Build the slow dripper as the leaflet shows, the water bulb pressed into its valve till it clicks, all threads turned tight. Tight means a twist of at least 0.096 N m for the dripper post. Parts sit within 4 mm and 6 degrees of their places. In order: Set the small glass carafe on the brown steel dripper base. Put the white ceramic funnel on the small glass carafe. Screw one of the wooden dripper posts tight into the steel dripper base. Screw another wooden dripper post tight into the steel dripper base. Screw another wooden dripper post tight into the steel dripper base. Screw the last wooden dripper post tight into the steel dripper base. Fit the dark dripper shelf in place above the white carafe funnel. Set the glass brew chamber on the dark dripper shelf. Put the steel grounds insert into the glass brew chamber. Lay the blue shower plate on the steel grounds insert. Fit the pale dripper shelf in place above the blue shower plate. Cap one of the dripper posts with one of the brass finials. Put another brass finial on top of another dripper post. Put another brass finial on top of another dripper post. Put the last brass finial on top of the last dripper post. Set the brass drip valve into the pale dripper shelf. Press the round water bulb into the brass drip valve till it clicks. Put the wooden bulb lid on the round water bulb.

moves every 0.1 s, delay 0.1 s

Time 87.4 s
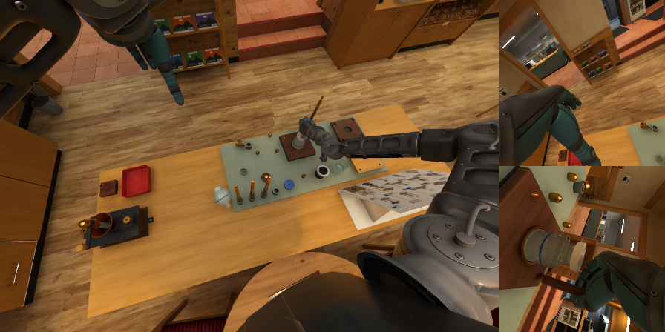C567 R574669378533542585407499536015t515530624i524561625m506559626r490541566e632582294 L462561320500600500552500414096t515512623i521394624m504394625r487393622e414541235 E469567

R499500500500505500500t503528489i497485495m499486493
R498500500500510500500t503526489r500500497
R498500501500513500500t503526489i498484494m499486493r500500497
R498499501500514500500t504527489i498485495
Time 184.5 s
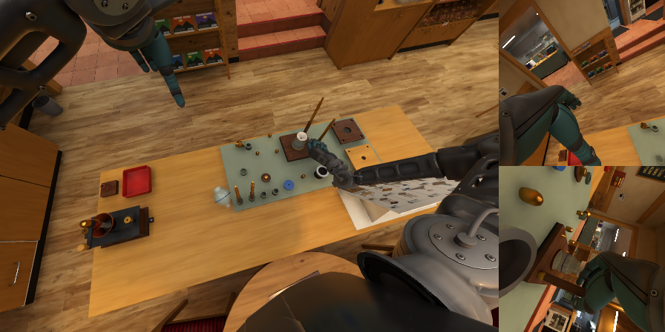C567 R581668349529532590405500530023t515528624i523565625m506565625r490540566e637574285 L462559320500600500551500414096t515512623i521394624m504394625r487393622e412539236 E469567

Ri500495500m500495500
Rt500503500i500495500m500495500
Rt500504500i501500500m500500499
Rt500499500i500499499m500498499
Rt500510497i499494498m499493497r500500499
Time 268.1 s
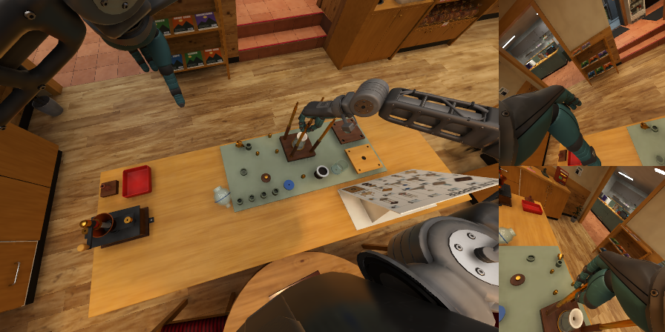C567 R555631344499600500423499564002t514538624i525556625m505554625r490542556e643565274 L462559320500600500551500414096t515512623i521394624m504394625r487393622e412539236 E469567

R500500500500536500500
R499500500500539500500
R500500500501542500500
R500500500501547500500
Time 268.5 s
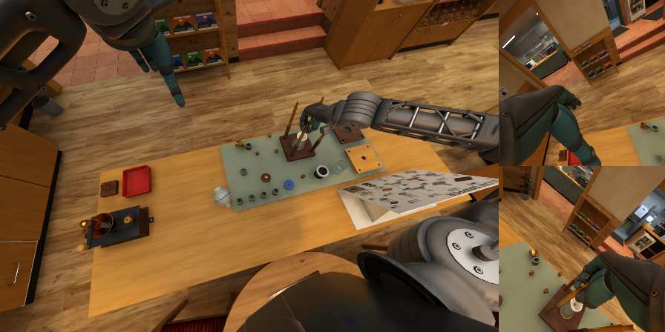C567 R555631343499600500467500594001t514538624i525556625m505553625r490543555e642565276 L462559320500600500551500414096t515512623i521394624m504394625r487393622e412539236 E469567

R499500500500553500500
R499499501500556500500
R500499501500556499500
R500499501500556499500e459512543
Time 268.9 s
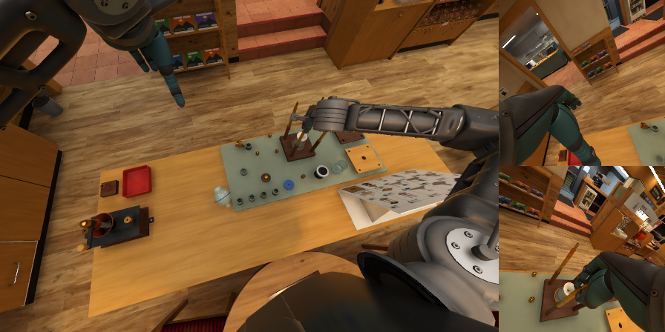C567 R554632343498600500541500591001t514538624i525556625m505553625r490543555e633570290 L462559320500600500551500414096t515512623i521394624m504394625r487393622e413539236 E469567

R500499501500556499500t504513495i496490496
R500499501500548499500e465504528
R500500500499539499500e472492521
R500499500499534500500t504514495i498490496m501497499e479481516
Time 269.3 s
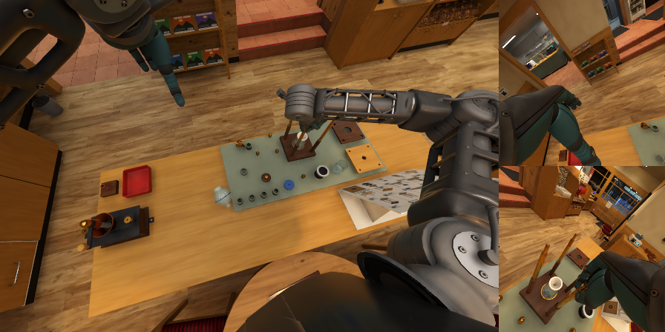C567 R554632343499600501592501540002t515538624i524557626m505552624r490543555e618574306 L462559320500600500551500414096t515512623i521394624m504394625r487393622e413539236 E469567

R501499500500526500500e485483511
R501499500500513499500
Ri497489496m500498499
hold
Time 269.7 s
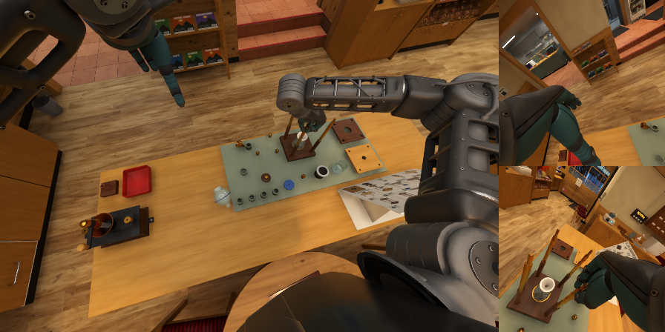C567 R554632343500600500599500511002t516537624i525557625m506552625r490543555e611568310 L461559320500600500551500414096t515512623i521394624m504394625r487393622e413539236 E469567

hold
Rt501507498i499494498m500499500
Rt501500500i501500500m501500500
Rt500498500i500502500m500502500
R500499501500496501500t500496500i500504500m500505500
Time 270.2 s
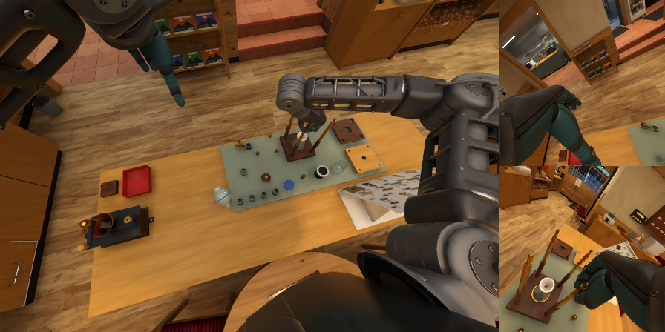C567 R554632343500600500599500511004t516536624i525557626m507552625r490543555e611568310 L462559320500600500551500414096t515512623i521394624m504394625r487393622e413539236 E469567

R500500501500477501500t500493500i500507500m500512500r500499503
R501500500500457501500t499493500i499506500m500512500r500498506
R501501499500447500500t499497500m500509500r500498508
R501500499500444500500m500502500
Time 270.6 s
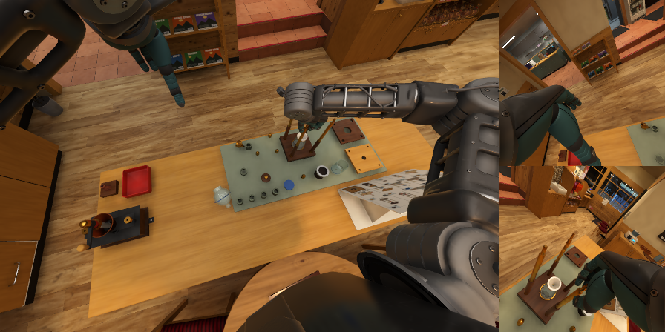C567 R554631343499600500587501550021t515528624i524564626m506564625r490541560e616568307 L462559320500600500551500414096t515512623i521394624m504394625r487393622e413539236 E469567

R501500499500444500500t500501500r500500504
R502500499500444500500r500500503
R501501500500445500500
R501500501500447501500
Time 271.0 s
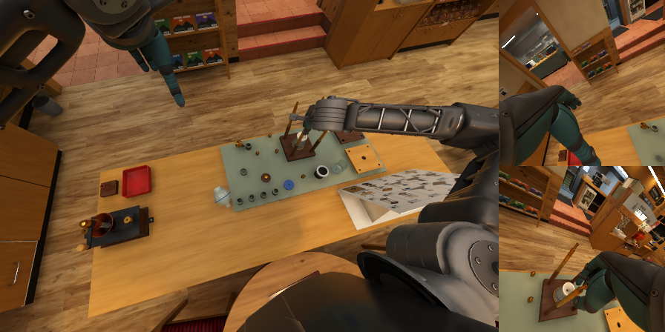C567 R555631343500600500522500597021t515529624i524565626m506565625r490540565e633569291 L462559320500600500550500414096t515512623i521394624m504394625r487393622e412539236 E469567

R500500501500451501500
R501500500499454501500
R501501500499457501500e508489483 Le500500500
R501500501500461502500
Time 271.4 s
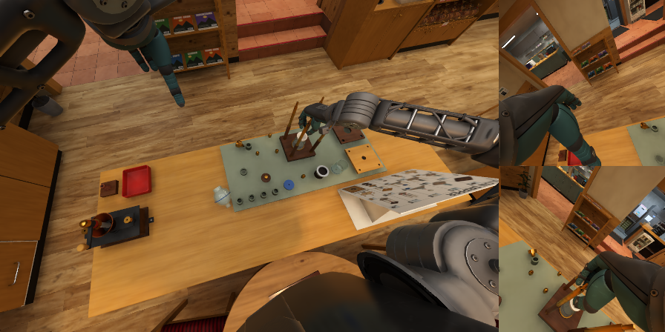C567 R555631343500600500454500589021t515529624i524565626m506565625r490540566e642569276 L462559320500600500550500414096t515512623i521394624m504394625r487393622e412539236 E469567

R500500502500465501500
R500499502500465501500
R499500501500464500500
R500500501500463500500
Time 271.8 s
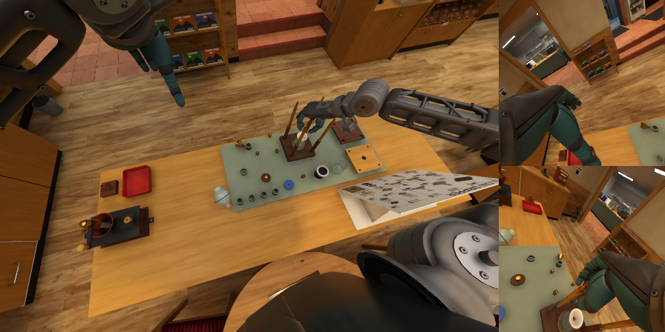C567 R555631344499600500415499553021t515529624i524565626m506565625r490540566e643566274 L462559320500600500551500414096t515512623i521394624m504394625r487393622e412539236 E469567

R499500500500461501500
R499499501500455501500
R499500500500449500500
R499499501500446500500
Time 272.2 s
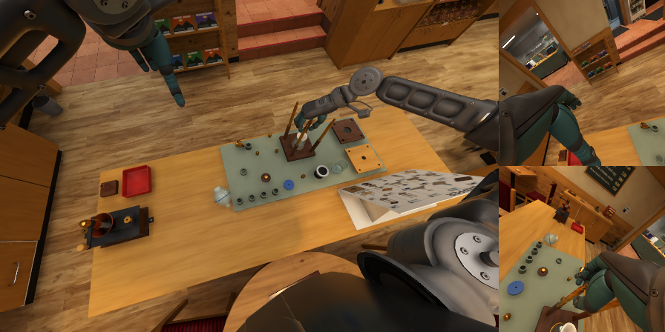C567 R555631344499600500400499495021t515529624i524565626m506565625r490540566e639567282 L462559320500600500551500414096t515512623i521394624m504394625r487393622e412539236 E469567

R499500500500445500500
R499500500500444500500
R499501500500447500500
R499500500500466499500
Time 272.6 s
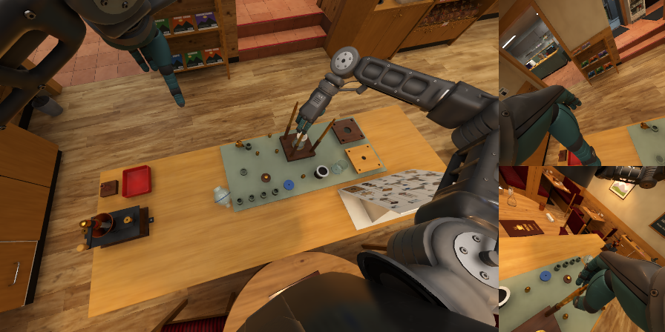C567 R554631344498600500434499425021t515529624i524565626m506565625r490540566e627571297 L462559320500600500551500414096t515512623i521394624m504394625r487393622e413539236 E469567

Re491499508
hold
hold
R500501500500500500500
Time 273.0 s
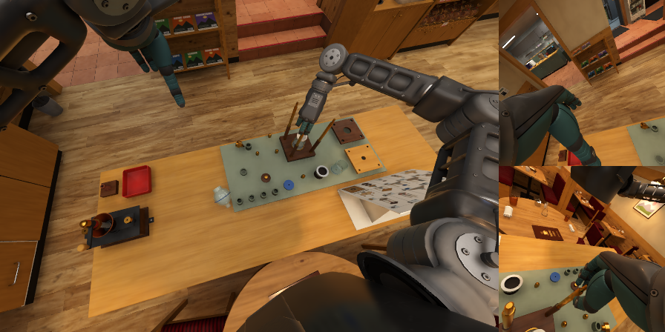C567 R554631344499600500450500413021t515529624i524565626m506565625r490540566e621572303 L462559320500600500551500414096t515512623i521394624m504394625r487393622e412539236 E469567

hold
hold
Rt500504500i500494499m500496500
hold
Rt500504500i500494500m500496501
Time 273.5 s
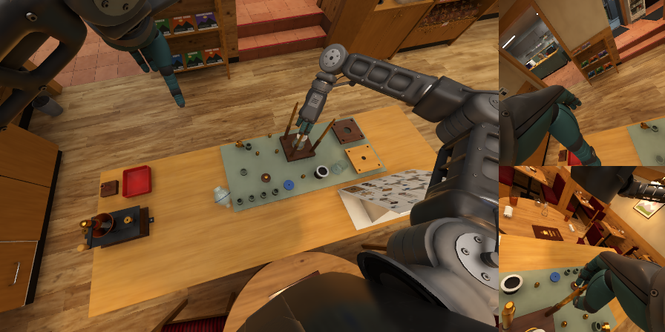C567 R554631344499600500450499413019t515530624i524564626m506564625r490540566e621572303 L462559320500600500551500414096t515512623i521394624m504394625r487393622e412539236 E469567

Rt500504500i500496500m500496500
Rt500504500i500496500m500495500
Rt500504500i500495500m500495500
Rt500499500i499500500m500495500
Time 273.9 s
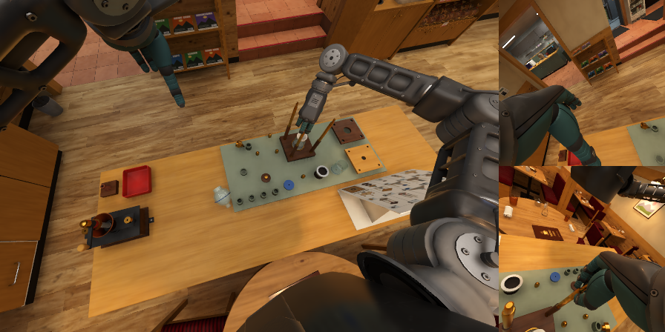C567 R554631344499600500450500413008t515534624i524557625m506558625r490540566e621572303 L462559320500600500551500414096t515512623i521394624m504394625r487393622e412539236 E469567

Rt500502500i499499500m500499500
Rt501509497i499497498m500498498r500500499
Rt501515495i499493497m499496497r500500497
Rt501512496i499494498
Ri499494498r500500497
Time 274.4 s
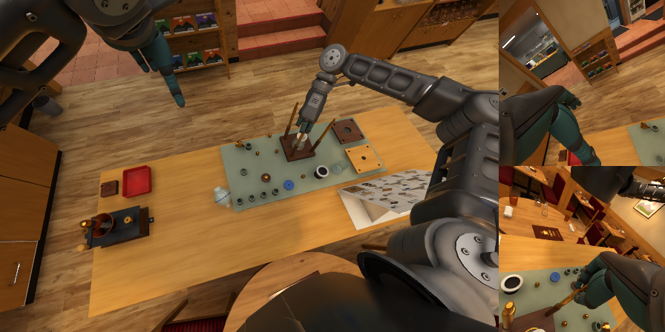C567 R554632344499600500450500413005t515536624i524556625m506556625r490540565e621572303 L462559320500600500551500414096t515512623i521394624m504394625r487393622e412539236 E469567

R500499500500504500500r500500497
R500499500500522500500t501511496
R501500500500543500500t501512496i498494498r500500497
R501500499500554500500i498493498
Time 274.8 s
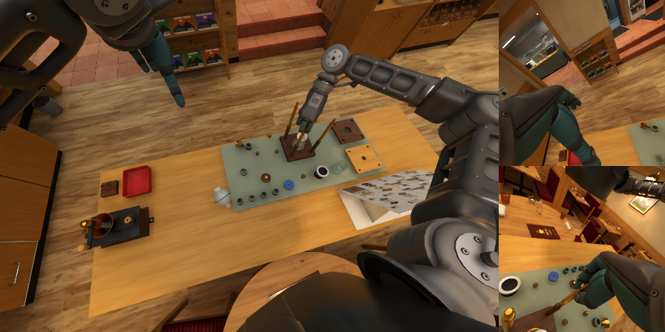C567 R554631344499600500439500421004t515537624i524556625m506555624r490540561e624572301 L462559320500600500551500414096t515512623i521394624m504394625r487393622e412539236 E469567

R501500500500556500500t502512496m500495498r500501497
R501500500500555500500t503514495i498492497
R501500500501553500500t503515495m500494498r500501498e524492464
R501500499501547500500r500501498
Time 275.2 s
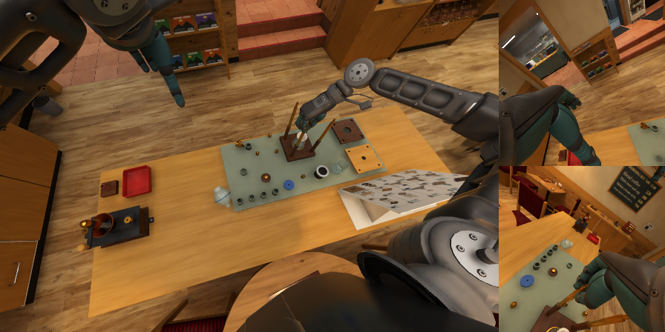C567 R555631344500600500401500488003t514537624i524555625m506556624r490541558e637568286 L462559320500600500551500414096t515512623i521394624m504394625r487393622e412539236 E469567

R501500499501540500500t503514495
R501500500500537500500e509496484
R501500500500536500500
R500500500500535500500
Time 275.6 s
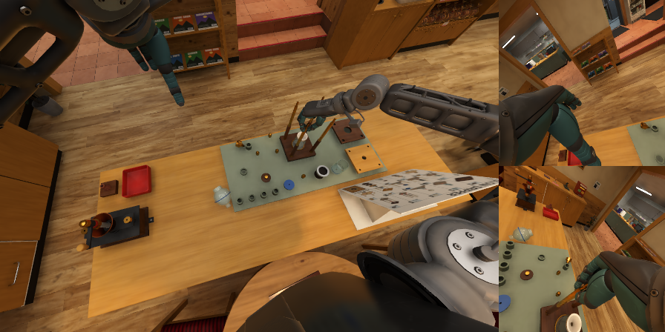C567 R555631344500600501412499548003t514538624i524556625m506556625r490542556e642565275 L462558320500600500550500414096t515512623i521394624m504394625r487393622e413539236 E469567

R500500500500535500500
R500500500500537500500
R500500500500540500500
R500499500500542500500
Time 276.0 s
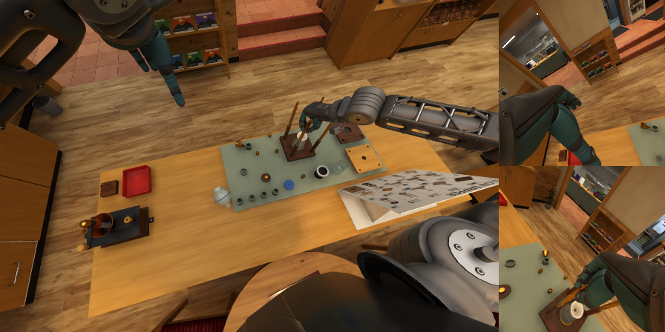C567 R555631343499600500447500585003t514538624i524556625m506556625r490542556e643564274 L462559320500600500551500414096t515512623i521394624m504394625r487393622e413539236 E469567

R500500500500547500500
R500500500501553500500i498491497m500494497r500501500
R500499500501556499500
R500499500500556499500e462512547
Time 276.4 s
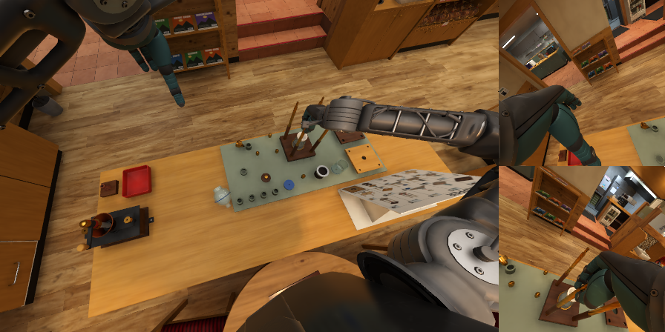C567 R555631343499600500512500599003t514538624i524556625m506555625r490543556e637568286 L462559320500600500551500414096t515512623i521394624m504394625r487393622e413539236 E469567

R500499500500556500500
R500499500500555499500
R500499500499547499500
R500499500499538499500i497490496e474493520
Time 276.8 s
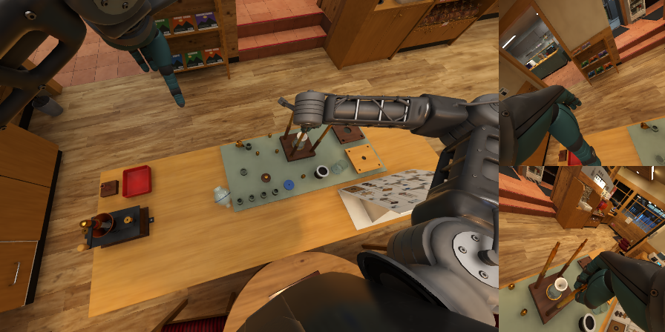C567 R554632343498600501580501560003t514538624i525556626m506555625r490543556e621573303 L462559320500600500551500414096t515512623i521394624m504394625r487393622e413539236 E469567

R501499500500533499500e479481516
R501499500501526499500e485482511
R501499500500514500500
hold
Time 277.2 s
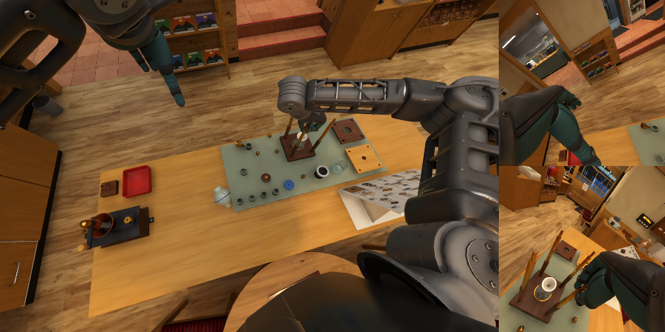C567 R554632343500600500599500514002t514538624i524556626m506555624r490543556e612569310 L462559320500600500551500414096t515512623i521394624m504394625r487393622e413539236 E469567

hold
hold
Rt502508498i498495498m500498499
Rt500501500i500499500m500499500
Rt500498500i500502500m500502500
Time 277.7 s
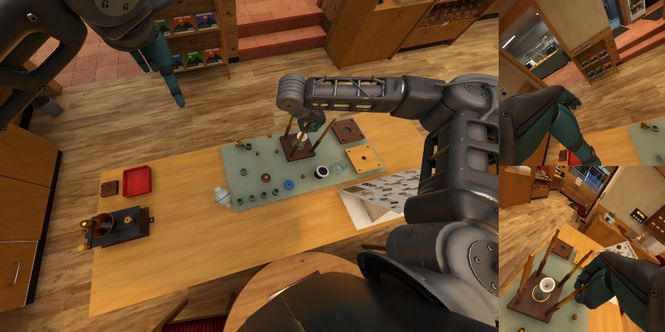C567 R554632344499600500599501510003t514537624i524556626m506554625r490543556e611569310 L462559320500600500551500414096t515512623i521394624m504394625r487393622e412539236 E469567

R501499499500496500500t500497500i500504500m500504500
R501500499500477500500t500494499i500508499m500508500r500499502
R501501500500457500500t501493499i500508499m500508500r500499505
R501501499500446500500t501496500i499505500r500499505
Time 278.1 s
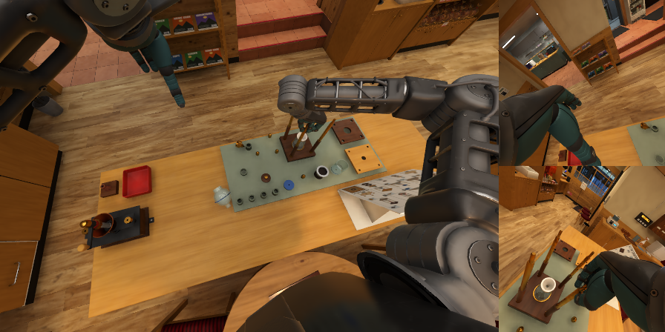C567 R554632343499600500597501524011t514533624i524560625m506559625r490543556e613569309 L461559320500600500551500414096t515512623i521394624m504394625r487393622e412539236 E469567

R501500500500444501500i499501501r500499505
R501499500500444501500m501501501r500499505
R501500500500445500500i500499500r500499504
R501500500500445500500r500499503
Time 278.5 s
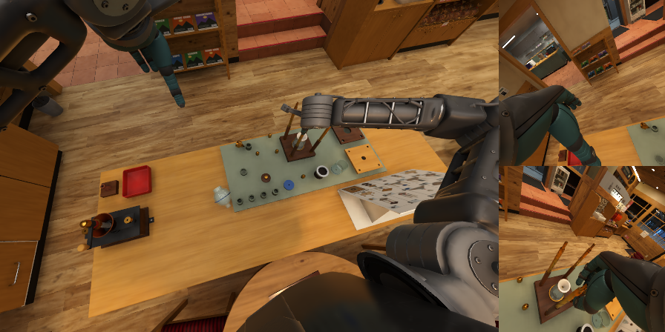C567 R555632343499600500551501586021t515529624i524565626m506564625r490541563e629569296 L462559320500600500551500414096t515512623i521394624m504394625r487393622e412539236 E469567

R500500500500446501500e532503452
R501499501500450501500
R500500501500455501500e515495473
R500500501499458501500e508487483 Le500497500
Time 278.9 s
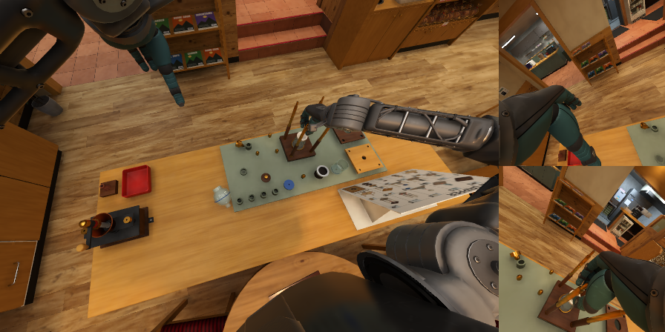C567 R555631343500600500476500597021t515529624i524564626m507565626r490540566e641569278 L462559320500600500551500414096t515512623i521394624m504394625r487393622e413539236 E469567

R501500501499462501500
R501500501500464501500
R500499502500465501500
R500500502500464501500
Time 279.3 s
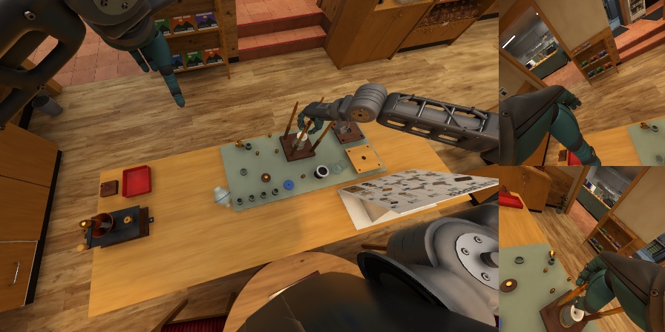C567 R555631343500600500427500569020t515529624i524564626m507565626r490540566e643566274 L462559320500600500551500414096t515512623i521394624m504394625r487393622e412539236 E469567

R500500501500463501500
R499499500500461501500
R499500500500455500500
R499500500500449500500
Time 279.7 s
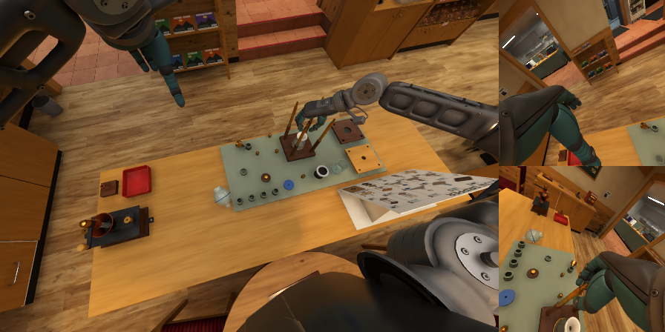C567 R555631344499600500402499522020t515529624i524564626m507565626r490540566e641567279 L462559320500600500551500414096t515512623i521394624m504394625r487393622e412539236 E469567

R498499501500446500500
R498500500500445500500
R499500500500444500500
R499500500500447500500
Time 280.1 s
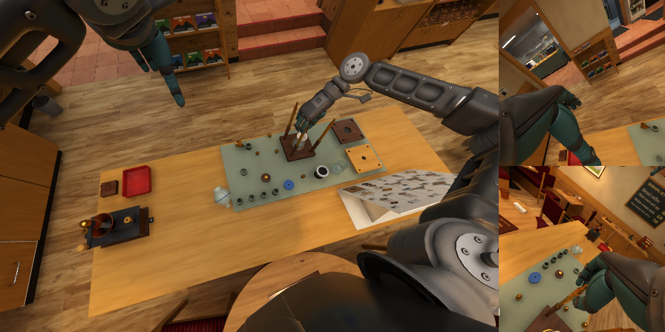C567 R554631344499600500414499448020t515529624i524564626m507565626r490540566e630570294 L462559320500600500551500414096t515512623i521394624m504394625r487393622e412539236 E469567

R499501500500466500500
R500501500500487499500
hold
hold
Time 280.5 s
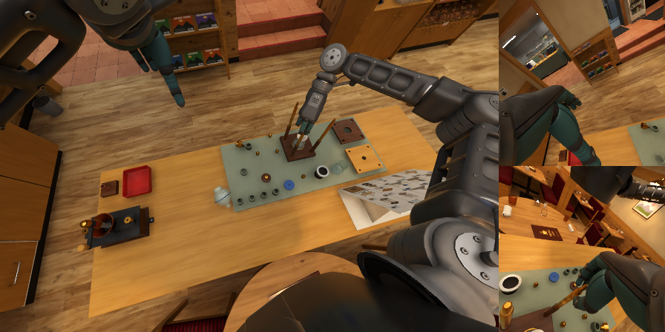C567 R554631344498600500450499413020t515529624i524564626m507565626r490540566e621572303 L462559320500600500551500414096t515512623i521394624m504394625r487393622e413539236 E469567

hold
hold
Rt500504501i500494500m500494500
hold
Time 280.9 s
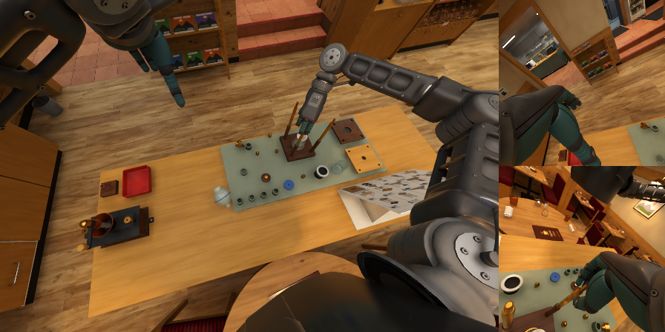C567 R554631344499600500450500413020t515529624i524564626m507565626r490540566e621572303 L462559320500600500551500414096t515512623i521394624m504394625r487393622e412539236 E469567

Rt500505500i500494500m500494500
Rt500506500i500494500m500494500
Rt500506500i500494500m500494500
Rt500501500i500496500m500494500
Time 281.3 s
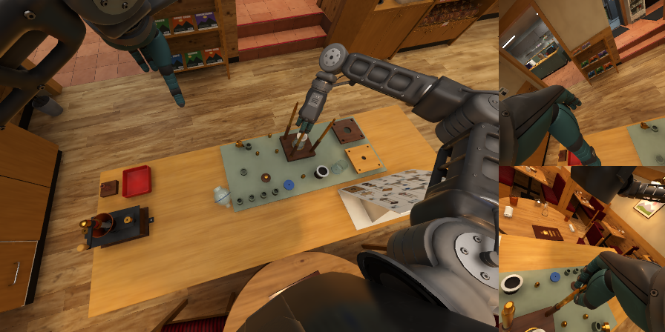C567 R554631344499600500450500413007t515535625i524557626m507557626r490540566e621572303 L462559320500600500551500414096t515512623i521394624m504394625r487393622e412539236 E469567

Rt500506498i499496498m499498498
Rt501512495i498494497m499496496r500500498
Rt502518493i498492496m499494495r500500497
Rr500500497
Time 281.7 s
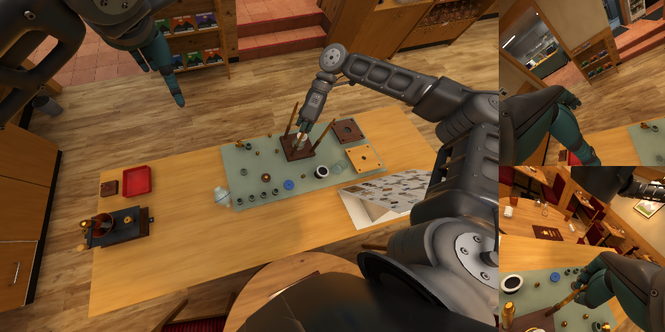C567 R554631344499600500450500413004t515536624i524556626m506555625r490540565e621572303 L462559320500600500551500414096t515512623i521394624m504394625r487393622e412539236 E469567

Ri498491497m500494498r500500497
Rr500500497
R501499500500504500500r500500497
R501499500500523500500
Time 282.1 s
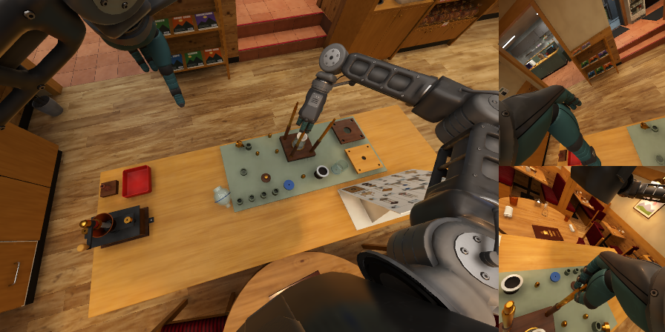C567 R554631344499600500450500414003t515537624i524556626m506554625r490540561e621572303 L462559320500600500551500414096t515512623i521394624m504394625r487393622e412539236 E469567

R501500500500543500500r500501497
R502500499500553500500
R502500499500556500500
R501500499500556500500t502515495i497490496r500501498
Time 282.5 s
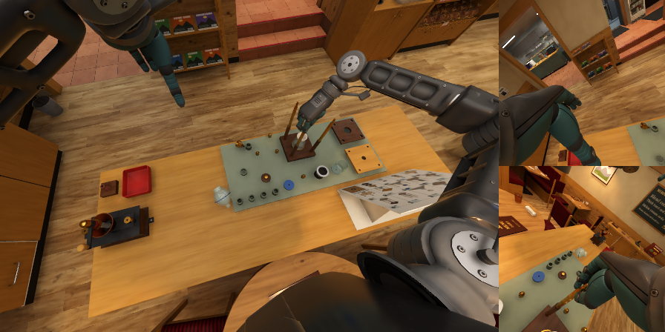C567 R555631345499600500409499458003t515537624i524556626m506554625r490541558e630570294 L462559320500600500551500414096t515512623i521394624m504394625r487393622e412539236 E469567

R501500499500554500500e525492463
R501500499500548500500
R501500499501541500500
R501500499501538500500
